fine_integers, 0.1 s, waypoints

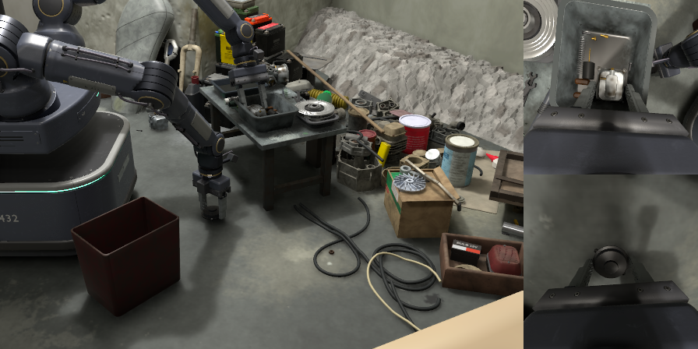R 483 9 22, 0 0 -100, 77 -64 0, 67. L 610 195 275, 20 -39 -90, -89 -45 0, 55. Camera 625 -1405 922, 0 88 -48, 100 -1 -1
48310,911,2154,-28453,-13307,-15,6664,60967,19499,27501,24307,-14889,5580,5535

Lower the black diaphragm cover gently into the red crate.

48253,822,6411,-28474,-13317,-12,6304,60888,19481,27516,24242,-14817,5549,5165
